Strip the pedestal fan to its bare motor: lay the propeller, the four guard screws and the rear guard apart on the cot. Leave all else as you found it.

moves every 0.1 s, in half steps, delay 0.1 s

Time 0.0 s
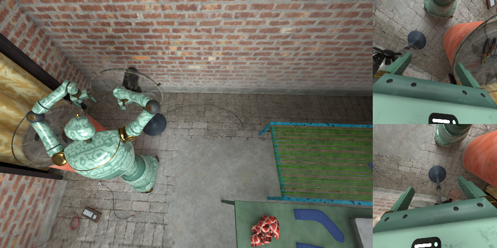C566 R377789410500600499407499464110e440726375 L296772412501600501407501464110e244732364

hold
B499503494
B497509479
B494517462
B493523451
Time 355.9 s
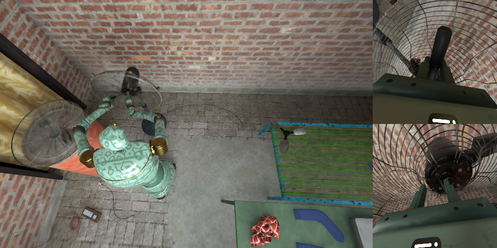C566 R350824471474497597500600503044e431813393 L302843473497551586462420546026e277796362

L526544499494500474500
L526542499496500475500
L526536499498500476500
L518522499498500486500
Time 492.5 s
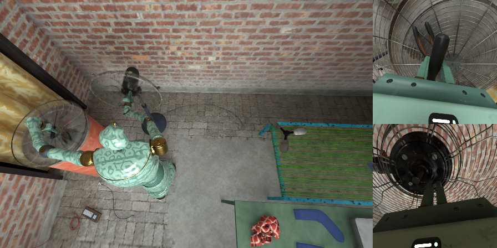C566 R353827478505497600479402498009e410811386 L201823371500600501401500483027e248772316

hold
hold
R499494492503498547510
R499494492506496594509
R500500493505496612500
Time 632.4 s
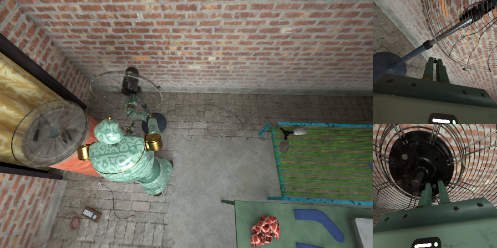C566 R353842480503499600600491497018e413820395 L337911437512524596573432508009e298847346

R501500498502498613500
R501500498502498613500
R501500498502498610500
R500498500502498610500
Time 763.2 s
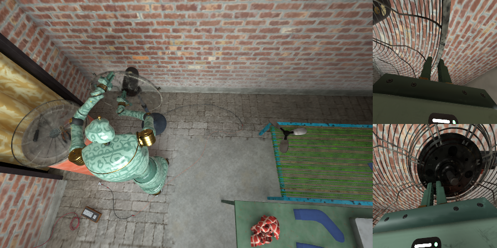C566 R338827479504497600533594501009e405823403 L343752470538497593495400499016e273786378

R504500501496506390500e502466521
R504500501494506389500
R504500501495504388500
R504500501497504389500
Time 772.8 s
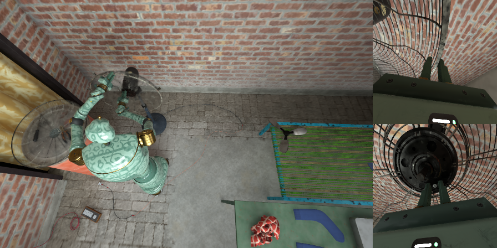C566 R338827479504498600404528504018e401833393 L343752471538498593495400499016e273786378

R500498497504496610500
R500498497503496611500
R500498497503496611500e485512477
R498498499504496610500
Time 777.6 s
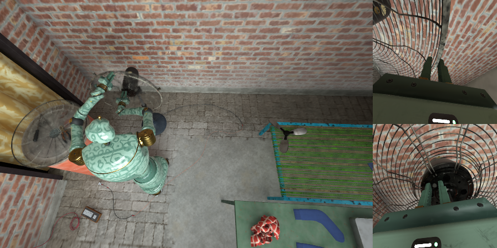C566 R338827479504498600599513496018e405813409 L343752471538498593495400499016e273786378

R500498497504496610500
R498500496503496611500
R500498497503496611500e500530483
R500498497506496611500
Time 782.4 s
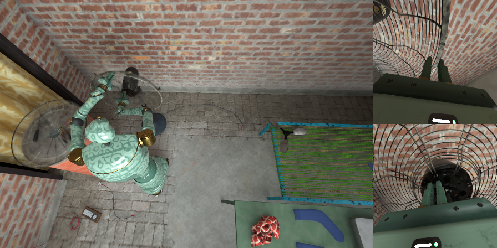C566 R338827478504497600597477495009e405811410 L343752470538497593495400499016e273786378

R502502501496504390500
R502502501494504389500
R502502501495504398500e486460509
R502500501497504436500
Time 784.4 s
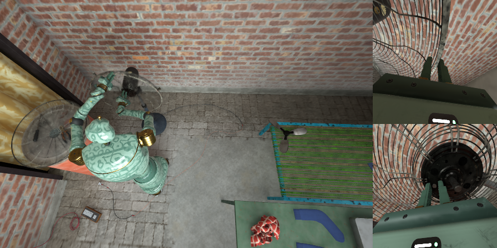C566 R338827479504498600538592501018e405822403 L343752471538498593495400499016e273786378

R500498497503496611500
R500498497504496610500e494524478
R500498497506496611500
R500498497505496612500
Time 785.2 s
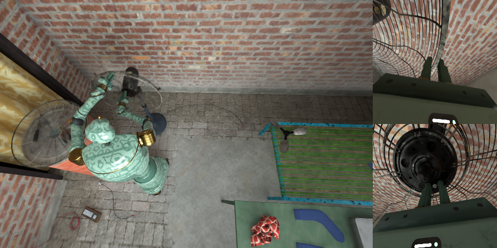C566 R338827479504497600404529505018e401833392 L343752471538498593495400499016e273786378

R500498497503496611500
R500498497503496611500
R500498497505496612500e486512475
R500498497506496611500
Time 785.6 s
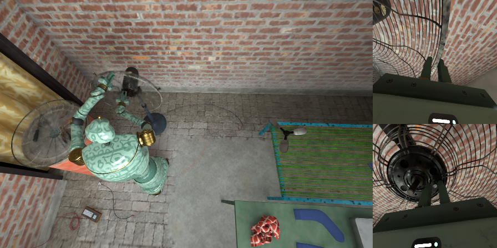C566 R338827479504498600415448502018e398837387 L343752471538498593495400499016e273786378

R501498498504496604500
R500498497502498566500
hold
hold
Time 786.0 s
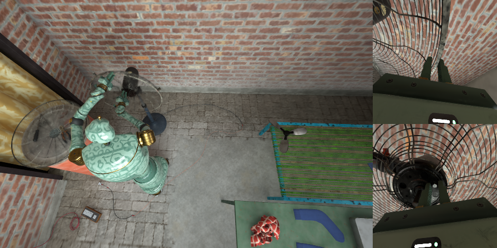C566 R338827479505498600450413500018e395838383 L343752471538498593495400499016e273786378

hold
R501498498500500453482
R501498498498502407500e518490526
R500498500497504392500
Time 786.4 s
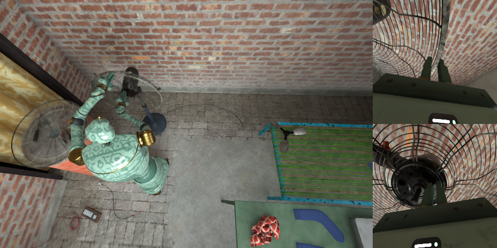C566 R338827479504497600424435501009e397837385 L343752471538498593495400499016e273786378

R500498500497504389500
R500498500497504389500e518484530
R500498500497504389500
R500498500498504387500
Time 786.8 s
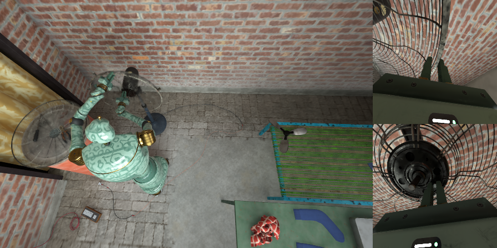C566 R338827478504497600401512504009e401834391 L343752471538498593495400499016e273786378

R500498500497504389500e513478529
R500498500497504389500
R500498500497504389500
R500498500497504389500e510472527
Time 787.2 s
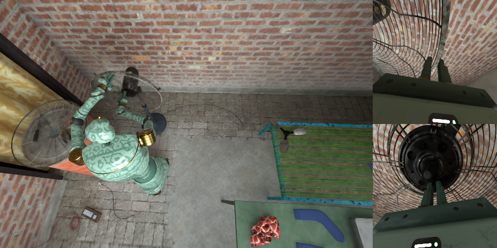C566 R338827478504497600443582505009e403830397 L343752471538498593495400499016e273786378

R500498500497504389500
R500500500495504388500
R500500500497504389500e504470528
R500500500497504389500
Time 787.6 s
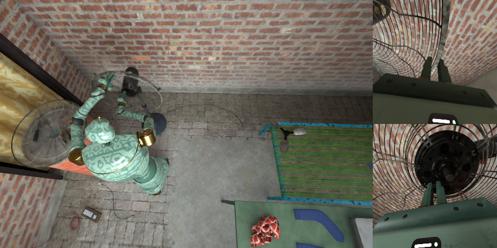C566 R338827478504497600513599502009e405825401 L343752470538498593495400499016e273786378

R500500500495504388500
R500500500495504388500
R500500500497504389500e498462523
R502502501497504389500
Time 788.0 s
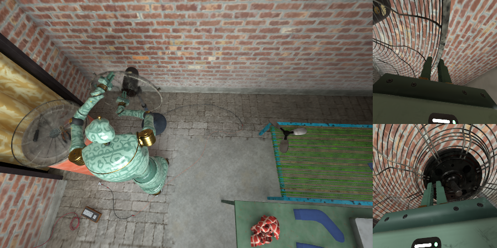C566 R338827478504497600588548498009e405817407 L343752470538498593495400499016e273786378

R502502501494504389500
R502502501494506389500
R502502501495506388500e490460517
R502502501496504390500
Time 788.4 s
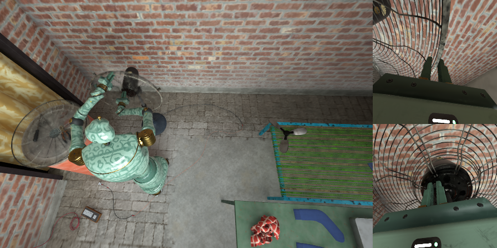C566 R338827478505497600594467495009e404809411 L343752470538498593495400499016e273786378

R502502501495504388500
R502502501495504388500
R502500501495504398500
R503500502497502436500
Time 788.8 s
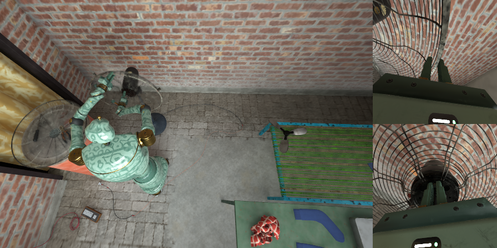C566 R338827478504497600540409495009e402802413 L343752470538498593495400499016e273786378

R503500502498502476500e495484504
hold
R503500502499500502500
hold
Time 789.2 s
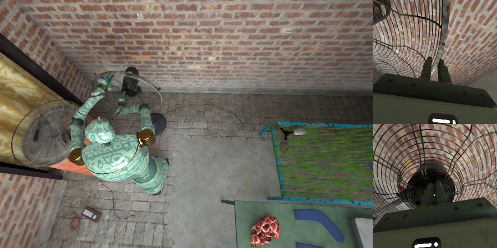C566 R338827478504497600530405496009e401800414 L343752470538498593495400499016e273786378

R503500502500500510510
R503500502502500548509
R500500500501498590500
R498498496503496608500
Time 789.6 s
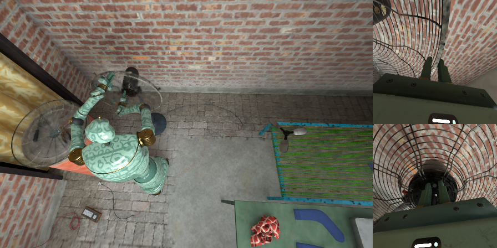C566 R338827479505498600560420495018e403803413 L343752471538498593495400500016e274786378

R498498496505496612500
R500498497505496612500e509534487
R501498498504496610500
R501498498504496610500
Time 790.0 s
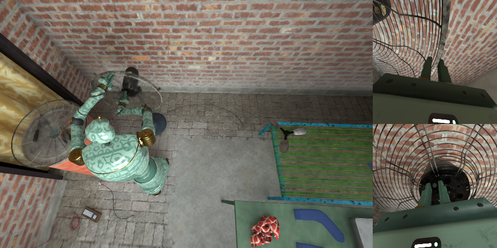C566 R338827478504498600600492495018e405811410 L343752471538498593495400499016e273786378

R501498498506496611500
R500498497506496611500e503532482
R498498496503496611500
R500498497503496611500
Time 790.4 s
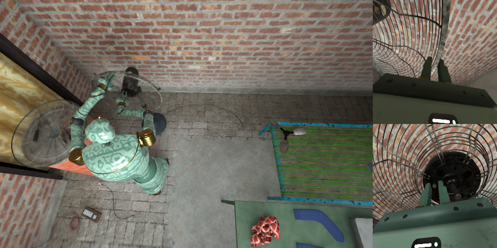C566 R338827478504498600572569498018e405819406 L343752471538498593495400499016e273786378

R500498497504496610500
R500498497506496611500e496526478
R500498497505496612500
R500498497504496610500
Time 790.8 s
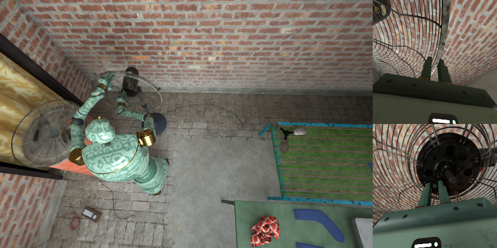C566 R338827479504498600497600503018e405826401 L343752471538498593495400499016e273786378

R500500497504496610500
R500498497503496611500e492522477
R501498498503496611500
R500498497504496610500
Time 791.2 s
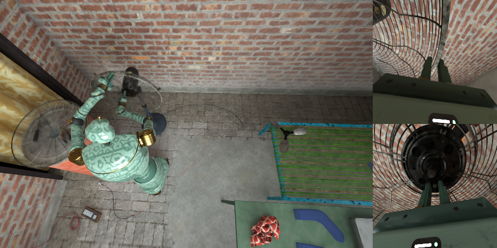C566 R338827479504498600424565504018e403831395 L343752471538498593495400499016e273786378

R500498497504496610500e489520475
R500498497505496612500
R500498497505496612500
R500498497504496610500e486514475
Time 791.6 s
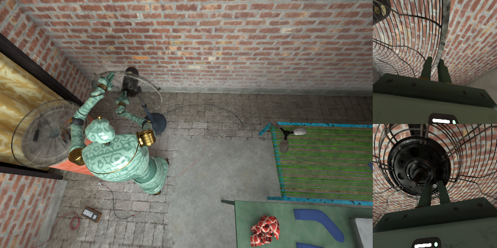C566 R338827479504497600401487504018e399835389 L343752471538498593495400499016e273786378

R501498498503496611500
R501498498503496611500
R500500497505496602500e485510479
R500498497503498564500
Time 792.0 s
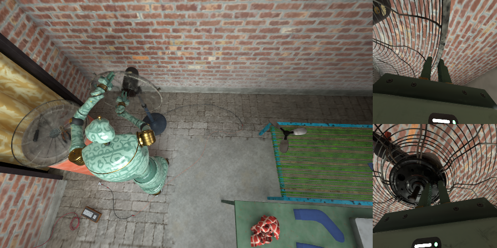C566 R338827479504497600441419500018e396838384 L343752470538498593495400499016e273786378

R500498497501500523500
hold
hold
R501498498500500453482
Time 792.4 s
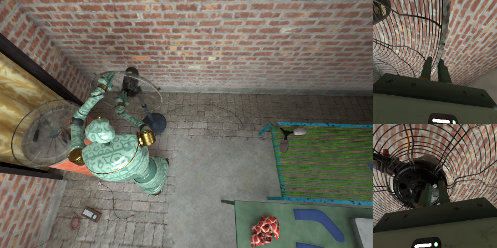C566 R338827478505498600450413500018e395838383 L343752471538498593495400499016e273786378

R501498498498502407500
R500498500497504392500e517488527
R500498500497504389500
R500498500495504388500e518482530
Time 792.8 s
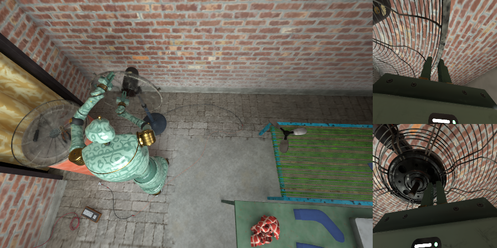C566 R338827478504497600404471503009e399836388 L343752471538498593495400499016e273786378

R500498500497504389500
R500498500497504389500
R500498500497504389500e513478529
R500498500497504389500
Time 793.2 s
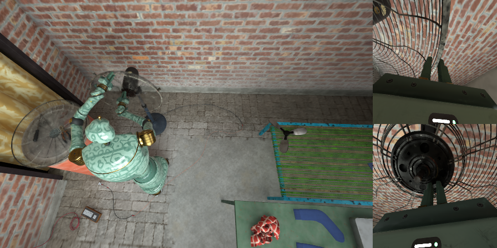C566 R338827478504498600415552505009e402832394 L343752470538498593495400499016e273786378

R500498500497504389500
R500498500497504389500e512474528
R500498500497504389500
R500500500497504389500
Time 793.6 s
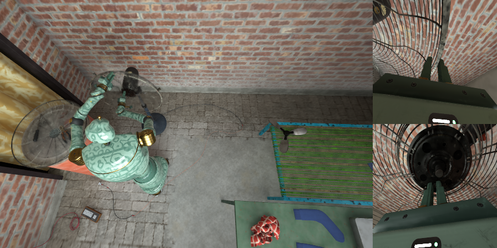C566 R338827478504497600481598503009e404827399 L343752471538498593495400499016e273786378

R500500500495504388500e506470526
R500500500495504388500
R500500500496504390500
R500500500497504389500e502466524
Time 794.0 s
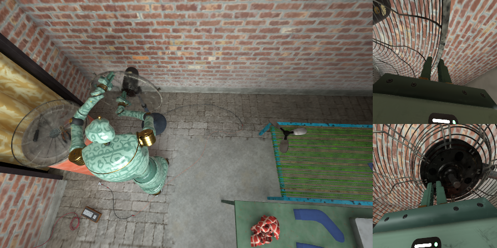C566 R338827478504497600560580499009e405821404 L343752470538498593495400499016e273786378

R500500500495504388500
R502500501494504389500
R502500501496504390500
R502500501496504390500e494460518
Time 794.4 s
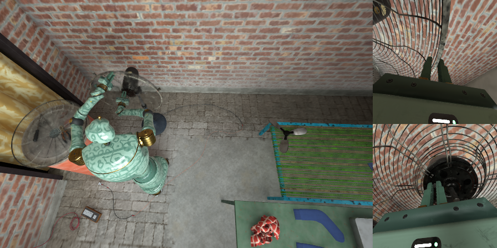C566 R338827478504498600598518496009e405816408 L343752470538498593495400499016e273786378

R502500501497504389500
R502500501497504389500
R502500501497504389500
R502500501495504388500e487456515
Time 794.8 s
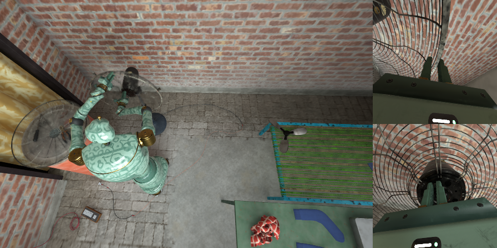C566 R338827478504497600580440495009e404808411 L343752470538498593495400499016e273786378

R502500501494504396500
R502500501497502436500
R502500501499502477500
hold
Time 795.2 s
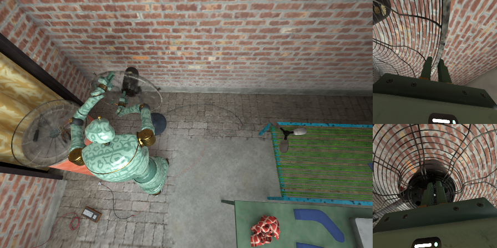C566 R338827478504497600531405496009e402800414 L343752470538498593495400499016e273786378

R502500501499500502500
hold
R502500501500500510510
R502500501500498547509
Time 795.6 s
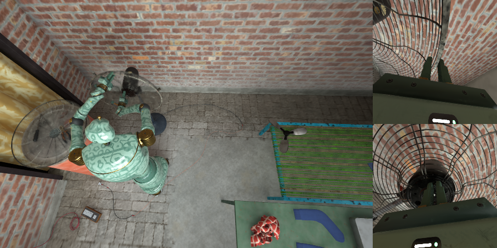C566 R338827478504497600532405496018e402800414 L343752470538498593495400499016e273786378

R500500500501496590500
R500498497504496610500
R500498497505496612500e508536489
R500498497503496611500
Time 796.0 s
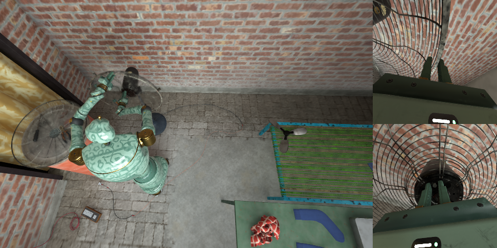C566 R338827478504498600588452495018e404808411 L343752471538498593495400499016e273786378

R500498497503496611500
R501498498506496611500
R501498498506496611500e503532482
R500498497503496611500
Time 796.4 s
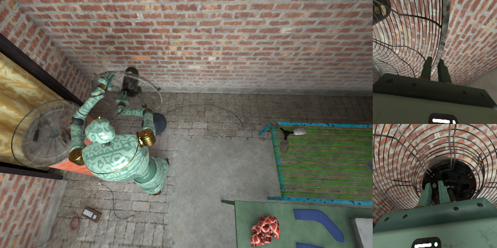C566 R338827478504498600597523497018e405814409 L343752471538498593495400499016e273786378

R500498497503496611500
R500498497503496611500
R500498497504496610500e495528479
R500498497504496610500
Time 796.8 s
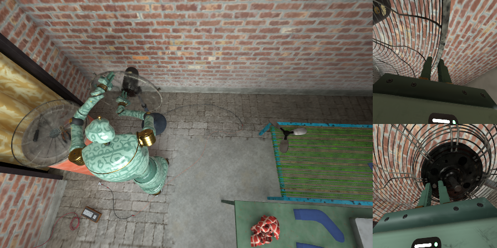C566 R338827478504498600538592500018e405823403 L343752471538498593495400499016e273786378

R500498497504496610500
R500498497505498612500e492528477
R500498497505498612500
R500498497504496610500
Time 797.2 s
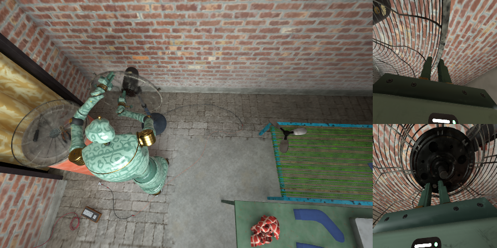C566 R338827478504498600466594504018e404827399 L343752470538498593495400499016e273786378

R500498497504494610500
R500498497503496611500e490518476
R500498497503496611500
R500498497504496610500
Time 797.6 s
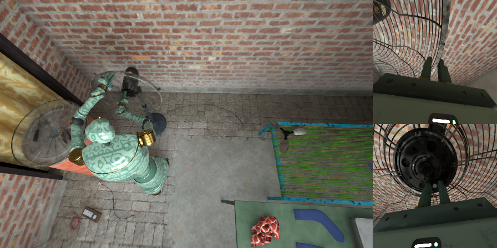C566 R338827478504498600404528504018e401833392 L343752471538498593495400499016e273786378

R500498497504496610500
R500498497505496612500e486514475
R501500498505496612500
R501498498504496610500
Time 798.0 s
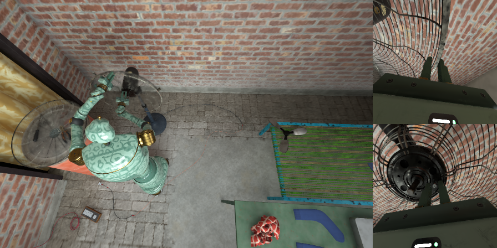C566 R338827478504497600410457503018e398836387 L343752471538498593495400499016e273786378

R500498497505496602500e485510479
R500498497503498564500
R500498497501500523500
hold
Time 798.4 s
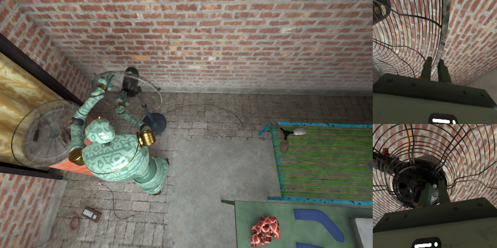C566 R338827478504497600450413500018e395838383 L343752471538498593495400499016e273786378

R501498498500500500500
R501498498500500493482
R501498498500502453500
R500498497498502412500
